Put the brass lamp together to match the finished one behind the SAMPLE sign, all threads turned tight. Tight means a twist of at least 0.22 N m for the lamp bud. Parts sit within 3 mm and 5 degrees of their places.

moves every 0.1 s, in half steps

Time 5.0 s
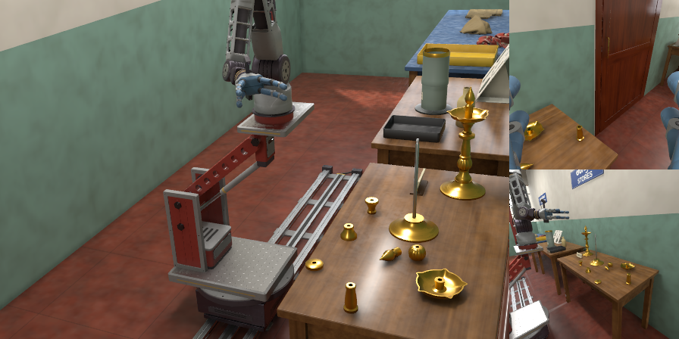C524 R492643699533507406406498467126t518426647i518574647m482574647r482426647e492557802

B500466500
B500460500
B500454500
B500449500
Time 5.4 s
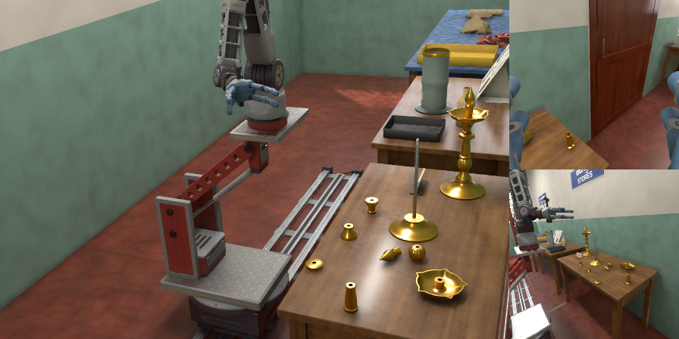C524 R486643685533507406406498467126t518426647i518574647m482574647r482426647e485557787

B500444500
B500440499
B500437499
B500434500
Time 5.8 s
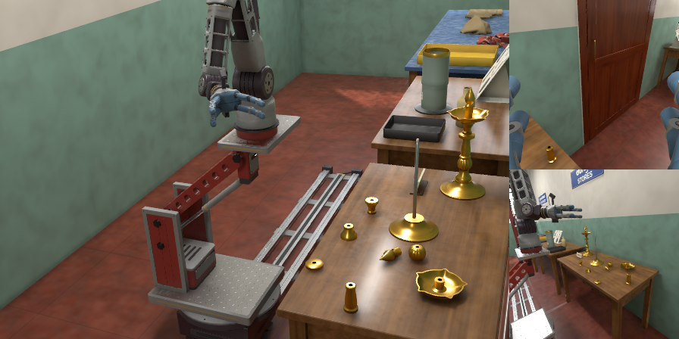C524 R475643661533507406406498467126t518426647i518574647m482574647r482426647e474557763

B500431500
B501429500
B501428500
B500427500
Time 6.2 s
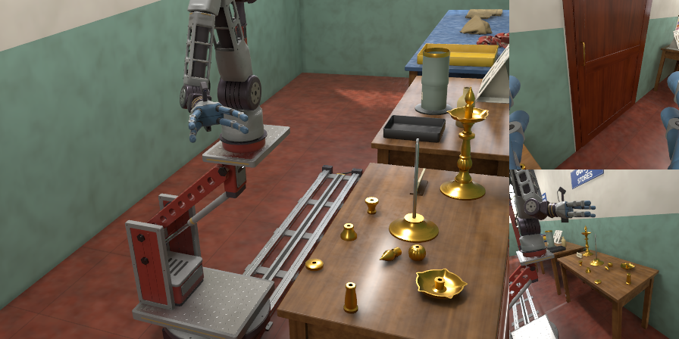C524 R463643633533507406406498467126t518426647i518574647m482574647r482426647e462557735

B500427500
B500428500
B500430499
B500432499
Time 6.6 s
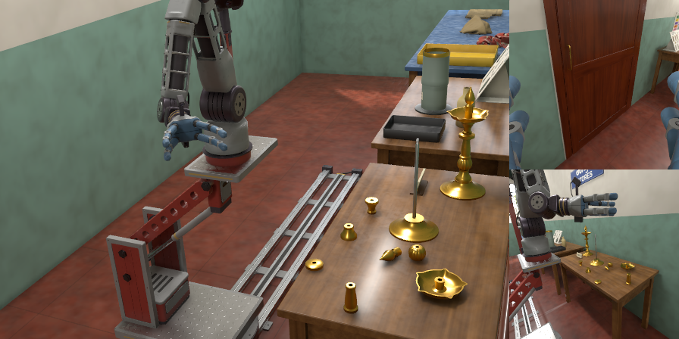C524 R449643605533507406406498467126t518426647i518574647m482574647r482426647e448557707

B500435500
B500439500
R500500500 B500443500
B501447500
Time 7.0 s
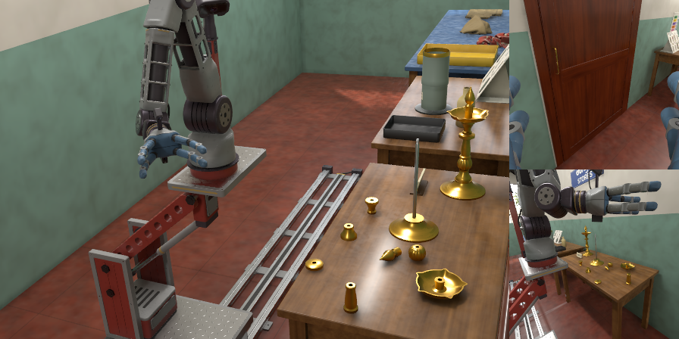C524 R438643580533507406406498467126t518426647i518574647m482574647r482426647e437557682

B501452500
B500458500
B500464500
B500470500
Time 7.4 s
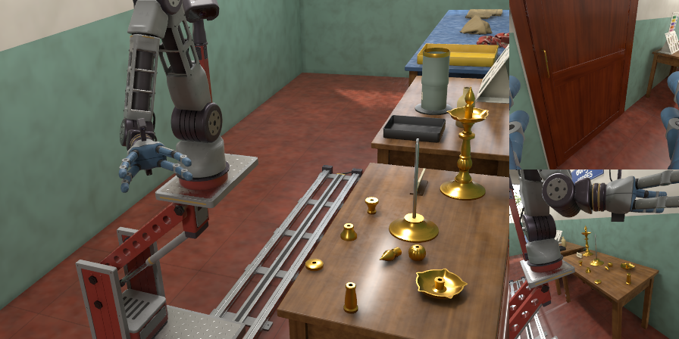C524 R430643563533507406406498467126t518426647i518574647m482574647r482426647e429557665

B500476500
B500483500
B500491500
hold
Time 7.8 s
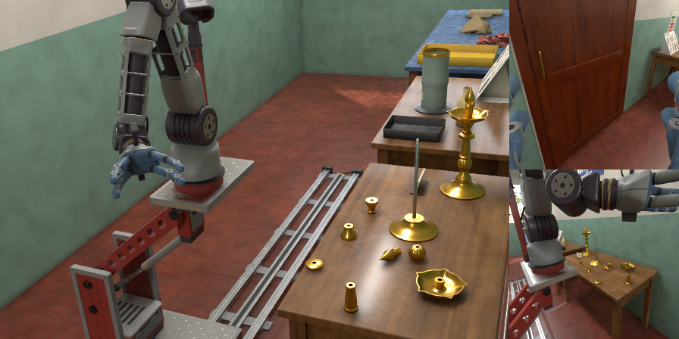C524 R427643556533507406406498467126t518426647i518574647m482574647r482426647e426557658

hold
hold
hold
R517506512499488510500t500501500
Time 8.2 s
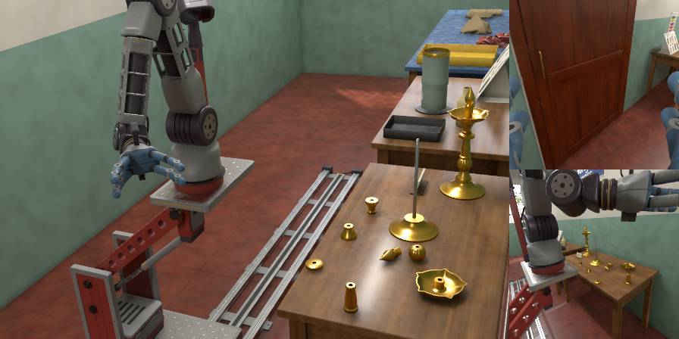C524 R428643556534507406406497466126t518426647i518574647m482574647r482426647e426557658

R538514523500476520500t500504500i500496500m500496500r500504500
R555520535500464528500t500507500i500493500m500493500r500507500
R568526544497456534500t500509500i500490500m500490500r500510500
R574528553495450536500t500510500i500490500m500490500r500510500
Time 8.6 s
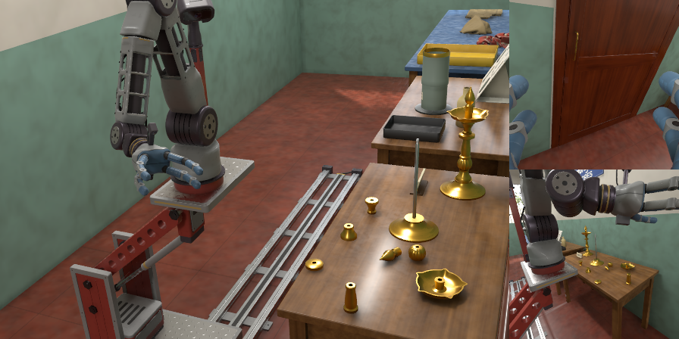C524 R441648565555516418422477442113t518435647i518564647m482564647r482436647e426557659

R575530559495448536500t500508500i500490500m500490500r500510500
R573530561493448536500t500506500i500490500m500490500r500510500
R573530563493448534500t500505500i500489500m500489500r500511500
R571530564491448531500t500506500i500489500m500489500r500511500
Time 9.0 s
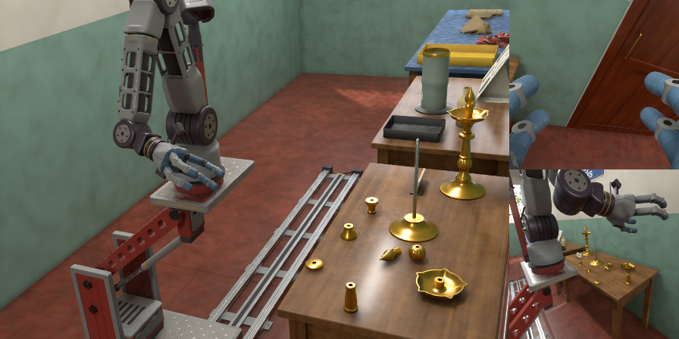C524 R457655579576529442457457421091t518444647i518551647m482551647r482449647e428556660

R571530564491448531500t500507500i500489500m500489500r500511500
R570530566491448531500t500508500i500489500m500489500r500511500
R568532568489446529500t500508500i500489500m500489500r500511500
R566532568490446527500t500508500i500495500m500495500r500505500
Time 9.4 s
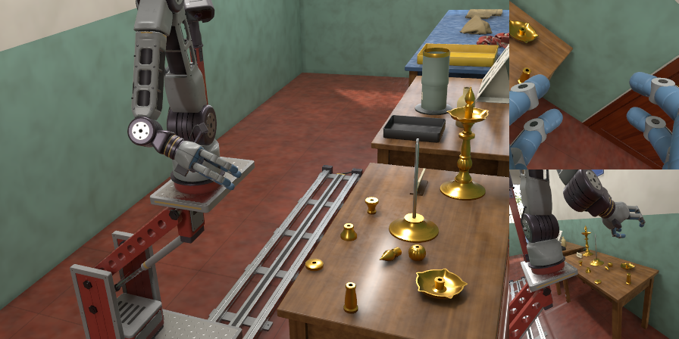C524 R473663594585544471500445416068t518454647i518538647m482538647r482462647e432555662

R566532568490446527500t500508500i500495500m500495500r500505500
R566532570488444527500t500508500i500496500m500496500r500504500
R564534570488444527500t500504500
R564534572488442525500t500505500
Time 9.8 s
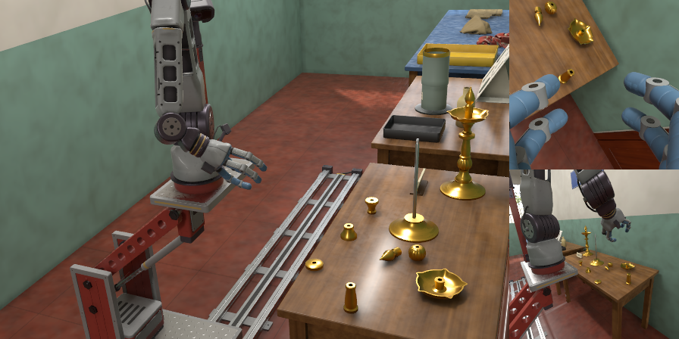C524 R485669608581558497539442428056t518462647i518535647m482535647r482465647e438555663

R564534574488442525500t500503499i500495499m500495499r500505499
R562534572486442525500t500508498i500488497m500488497r500512497
R560534574484440523500t500501500i500501500m500501500r500499500
R560538574484440523500
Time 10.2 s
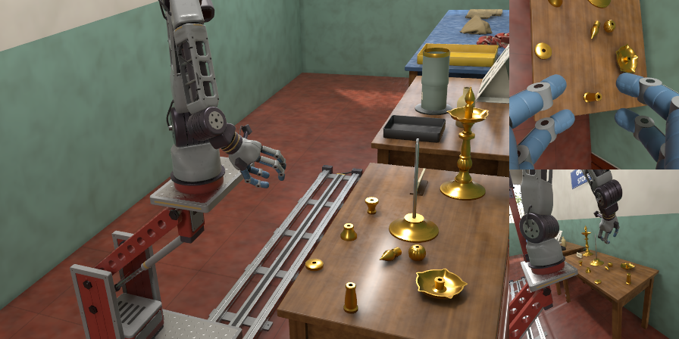C524 R500679627561575525578448465046t518467646i518529646m482529646r482471646e445555664

R560538576482440523500
R560540576480440520500
R558540575478440518500
R557542577477438516500
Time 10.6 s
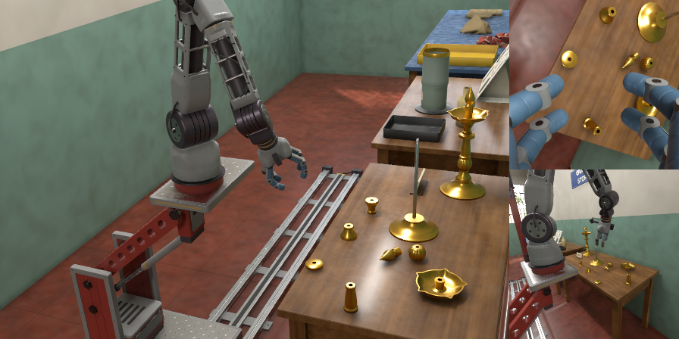C524 R512688644535587534591460512052t518466647i518534647m482534647r482466647e455556665

R555540579475438514500
R553542581475440512500
R549544583475442508500
R549546581474442504500
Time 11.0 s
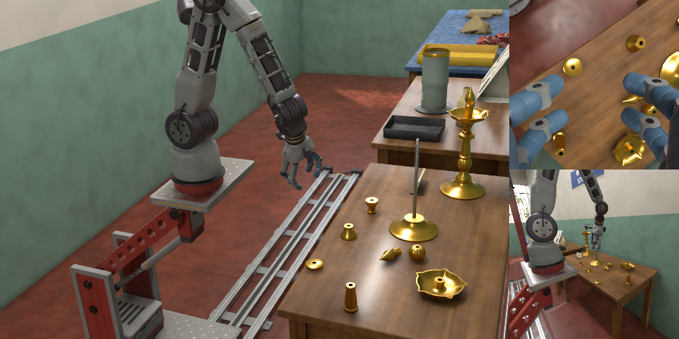C524 R522696659515595528580472553052t518466647i518534647m482534647r482466647e469558669

R547546580474440502500
R545548582474442498500
R545552580476446494500
R543552580479448488500
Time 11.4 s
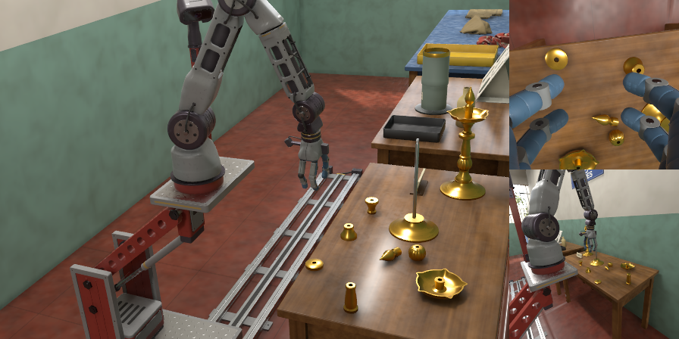C524 R533709679506599511545487589052t518466647i518534647m482534647r482466647e484562678

R541552576481450484500
R534544565483460484500
R528536551487470485500
R524532544489472485500
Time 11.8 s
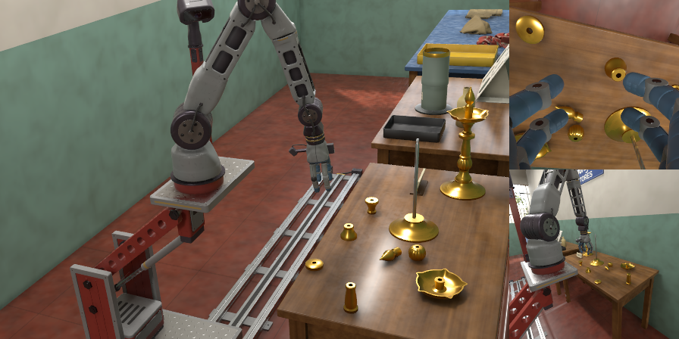C524 R540717691514599503519494598052t518466647i518534647m482534647r482466647e495568688

R526538550493470483500
R533548561498466482500
R529548553497470484500
R523542534499482488500
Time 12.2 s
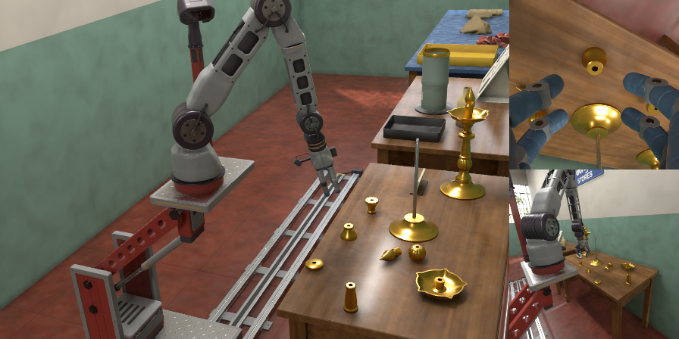C524 R547728703526596504494498600052t518466647i518534647m482534647r482466647e505575696

R511526515499492492500
R505512507
hold
hold
R500502498
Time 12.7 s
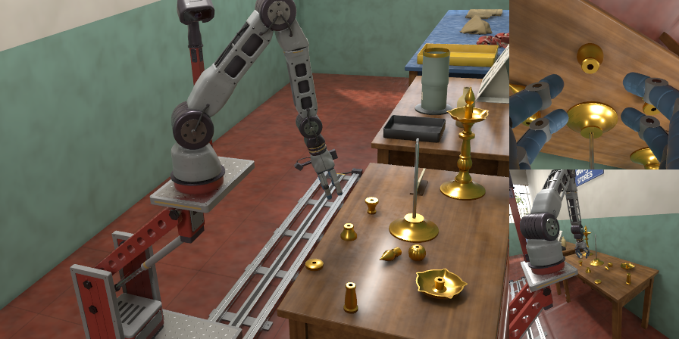C524 R548730704528596504491499600052t518466647i518534647m482534647r482466647e508578699

R510518499501500494500
R518538500501500488500
R518556500502500478500
R512566499503500470500
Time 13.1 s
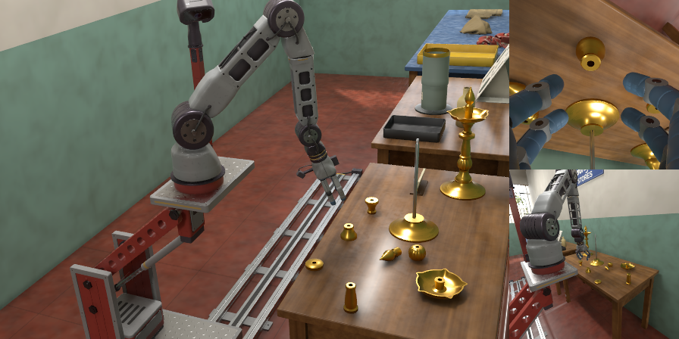C524 R551736704534594504491499600052t518466647i518534647m482534647r482466647e516586700

R506572497501500466500
R504572496501500464500
R510570497501502466500
R518568498503502470500
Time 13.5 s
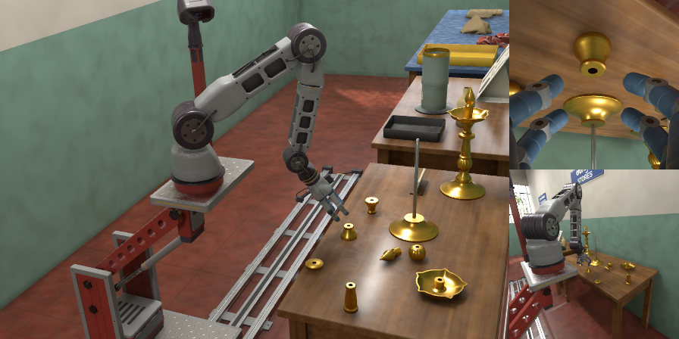C524 R554753704558581505492500600052t518466647i518534647m482534647r482466647e531608703

R534560501502500482500
R546552502
R544540504
R534530501
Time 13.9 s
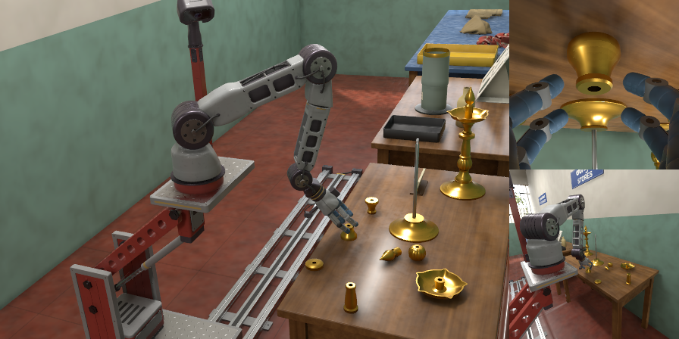C524 R563764704565576506492500600052t518466647i518534647m482534647r482466647e538623704

R518516502
hold
hold
hold
R500498500500500498500t500502500i500498500m500498500r500502500
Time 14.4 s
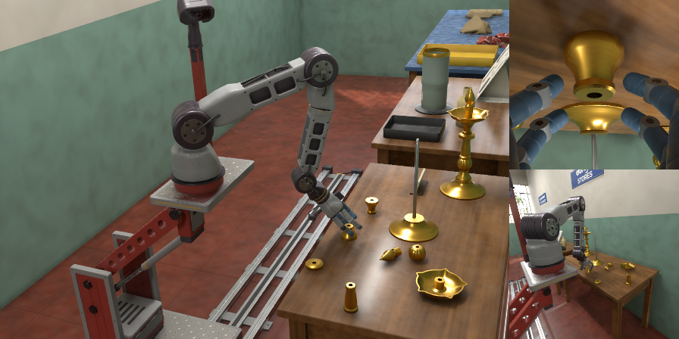C524 R565766704564576506492500600052t518466647i518534647m482534647r482466647e539625704

Rt500506500i500494500m500494500r500506500
R498498500498500498500t500509500i500491500m500491500r500509500
Rt500510500i500489500m500489500r500511500
Rt500510500i500489500m500489500r500511500
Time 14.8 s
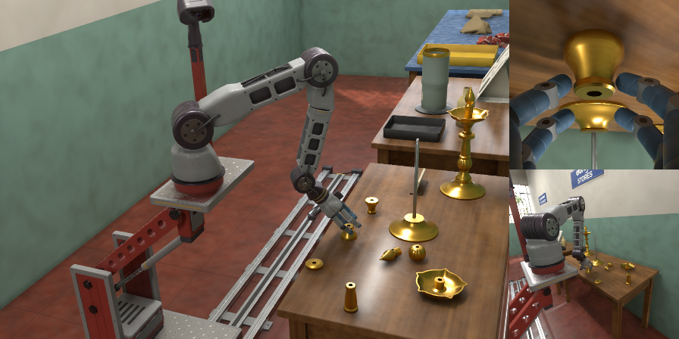C524 R565765704566575505492500600035t518475647i518526647m482526647r482474647e539625704

Rt500511500i500489500m500489500r500511500
Rt500505498i500491497m500493497r500507497
Rt500513494i500479491m500484492r500516492
Rt500520490i500468484m500476487r500524487
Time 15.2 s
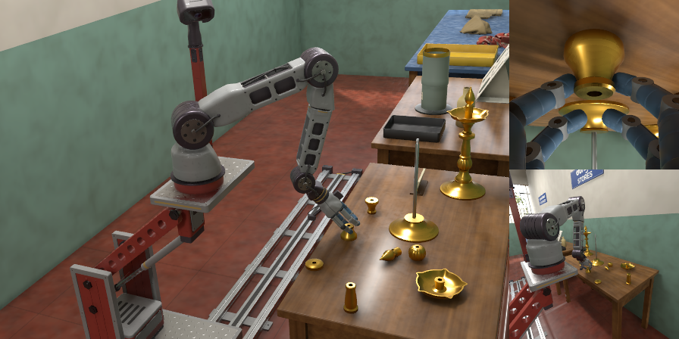C524 R565766704566575505492500600028t518479647i518523648m482515645r482485645e539625704

R500500500t500521490
Rt500524490i500467484m500485493r500515493
Rt500521492i500470487m500488495r500512495
Rt500519492i500472488m500490496r500510496
Rt500513496i500481493m500498500r500502500
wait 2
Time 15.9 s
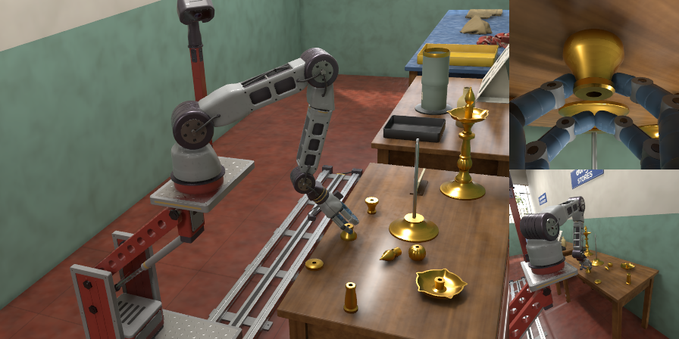C524 R565766704566575505492500600026t519479647i518521647m482506642r482494642e539625704

R502476502
R506452503
R517428508500498500500t499517494i500477491m500493497r500507497
R533412515500496500500t499519492i500474489m500490495r500510495
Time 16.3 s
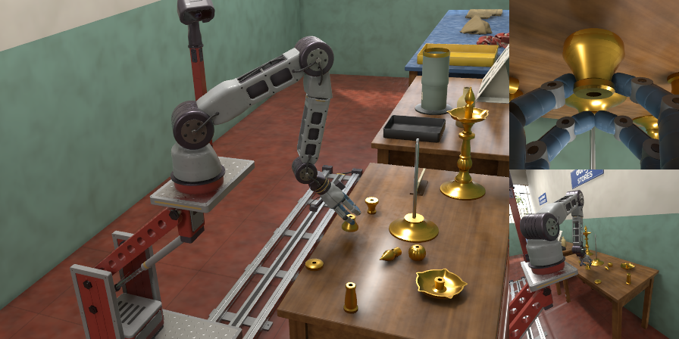C524 R568755705566575506491500600026t519479647i518521647m482506642r482494642e535616704

R544404522500494500500t500522491i500470487m500487493r500513493
R550408522500494502500t500524489i500467484m500484491r500516491
R556410523500494500500t500526488i500463481m500481489r500519489
R556410525500494500500t500527487i500462480m500480488r500520488
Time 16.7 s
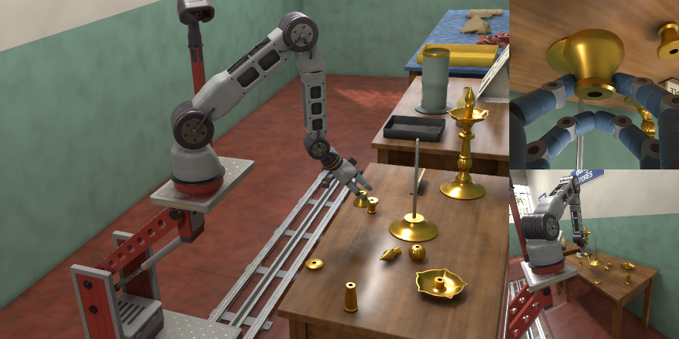C524 R579735711565575509486501599025t519480646i518521647m482505641r482495641e524596703

R556412525500494500500
R558410525500494500500
R558412525500494500500
R556412525502494500500
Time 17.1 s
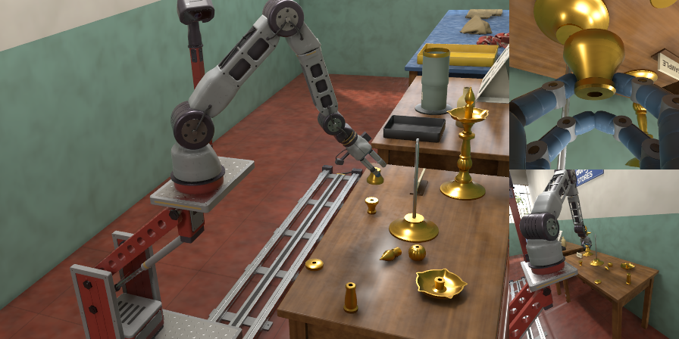C524 R591716716565575512482500598025t519480646i518522647m482505641r482495641e514584702

R556412523502494500500
R558410523500496500500
R560412523
R560414521500498500500
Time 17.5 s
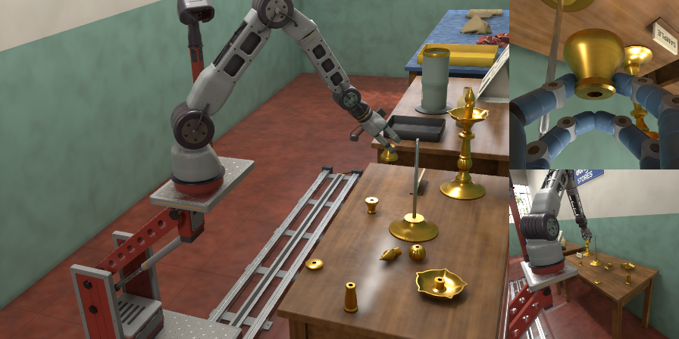C524 R604698721564575514479500598025t519480646i518522647m482505641r482495641e506577701

R563422518
R565430514
R556450507
R542468502500500500500
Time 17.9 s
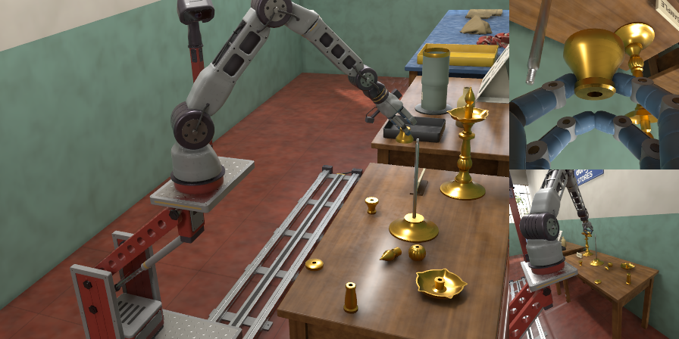C524 R617685724564576513479500598025t519480646i518522647m482505641r482495641e505577701

R522484500
hold
R500496500
hold
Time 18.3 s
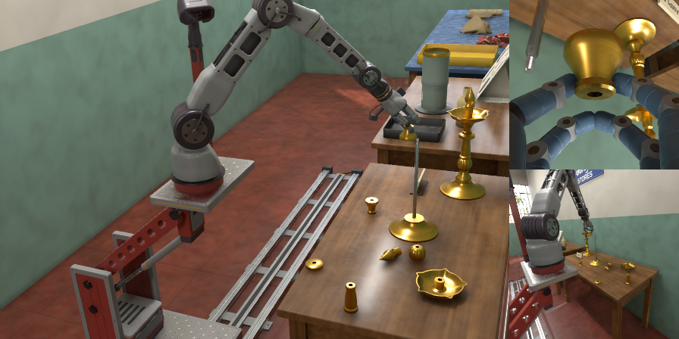C524 R619684724564576514479500598025t519480646i518522647m482505641r482495641e506577701

R500494498
R501478492500502500500t499526488i501462480
R504460480500504500500i501462480
R509450463500506500500i501462480
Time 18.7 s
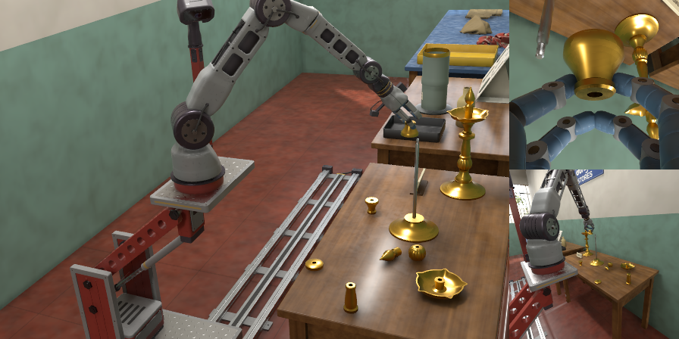C524 R619680722564575513480500598025t518480646i518522647m482505641r482495641e505576700

R515454447500508500500i501462480
R515472443500510502500i501462480
R513490449500510500500i501462480
R509508469i501462480
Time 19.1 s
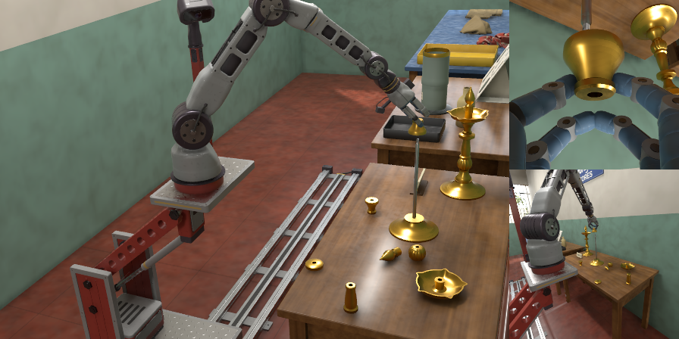C524 R623674709565575508487500599025t518480646i518521647m482505641r482495641e504574695

R503516484500502500500i501462480
R500518496i501462480
R498516498i501462480
R498522500i501462480
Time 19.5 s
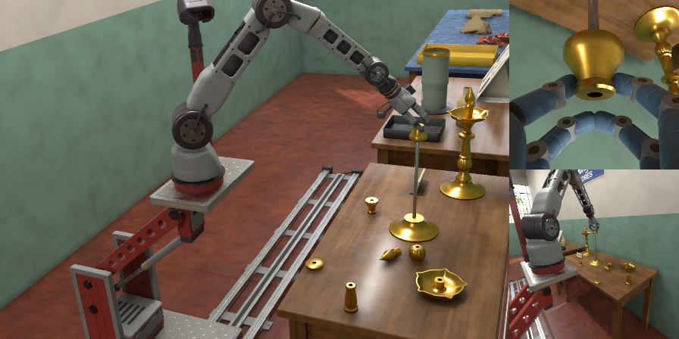C524 R623679708565575508488500599025t518480646i518521647m482505641r482495641e506576695

R498528500i501462480
R498534500i501462480
R500540500i501462480
R498560500i501462480
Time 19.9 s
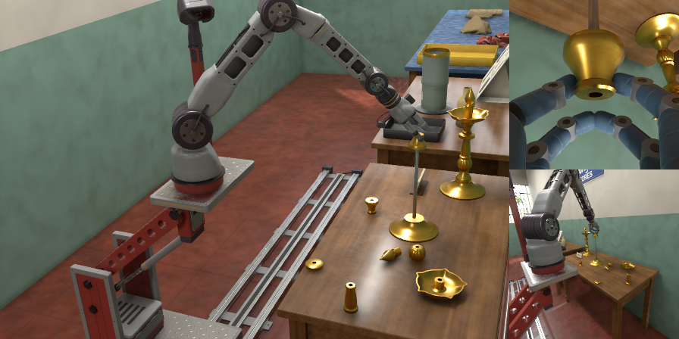C524 R623686708565576508488500599025t518480646i518521647m482505641r482495641e509579695

R498576500
R498588500
R500592500
R500596500
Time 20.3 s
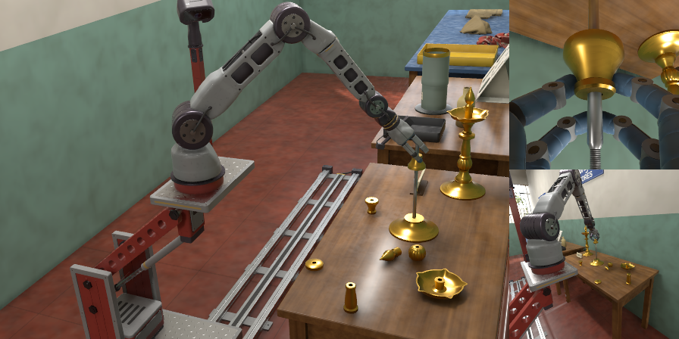C524 R623707708565576508488500599025t518480646i518521647m482505641r482495641e518588696

R500596500
R500596500
R500594500
R500596500
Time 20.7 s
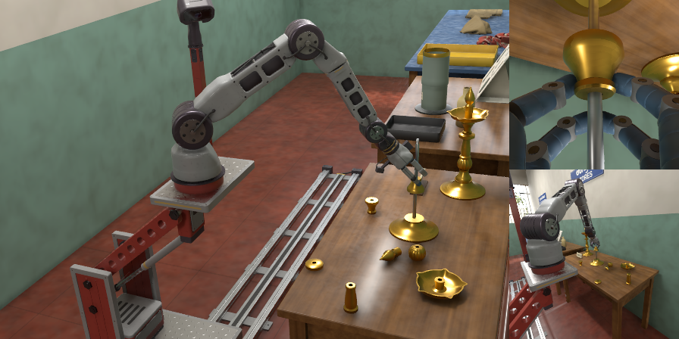C524 R623729708565576508488500599025t518480646i518521647m482505641r482495641e528601697

R500596500
R500594500
R500584500
R500568500
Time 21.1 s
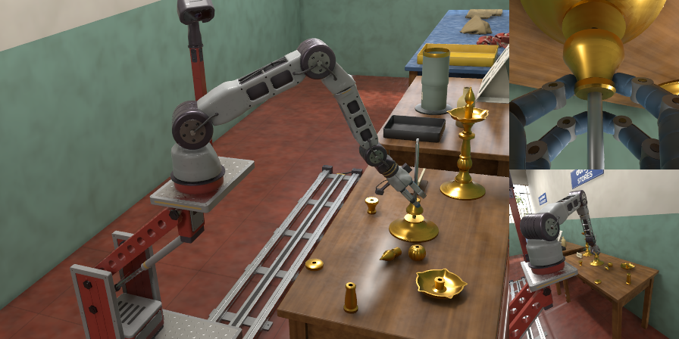C524 R623749708565576508488500599025t518480646i518521647m482505641r482495641e536617698

R498546500
R500522500
hold
hold
R500500500t500520492i501470487m500485492r500515492
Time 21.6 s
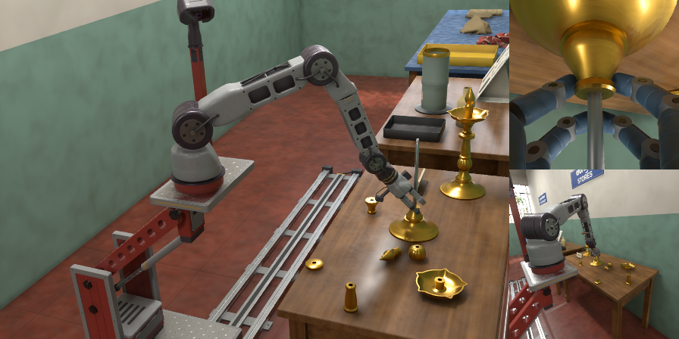C524 R623753708565575508488500599025t518480646i518521647m482505641r482495641e538622699

Rt500507498i500489497m500495498r500505498
R500498500t500499500i500500501m500500501r500500501
Ri500501500m500501500r500499500
Rt500500499
Rt500500499i500500499m500500499r500500499
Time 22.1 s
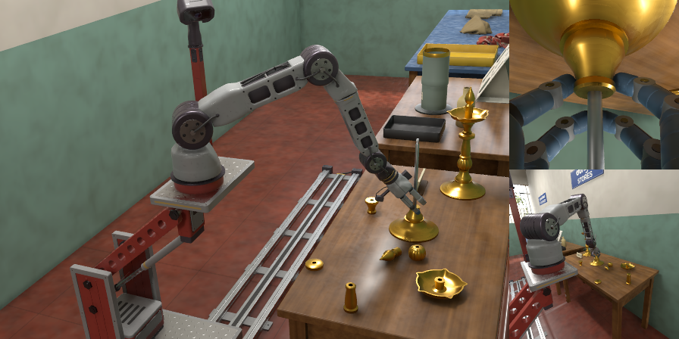C524 R623753708565575508488500599031t518477646i518524647m482507642r482493642e538622699

R498500500t500498499i500502499m500502499r500498499
R494498499t500494500i500506499m500511502r500489502
R478490498t500489500i500510499m500519503r500481503
R460482496t500489501i500511500m500522504r500478504
